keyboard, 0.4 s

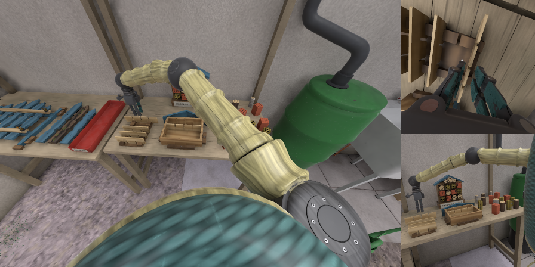R -445 621 735, 0 100 -1, 7 1 100, 24. Head -26 49. Camera 736, 0 76 65, 100 0 0

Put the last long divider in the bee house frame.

> a3 f3
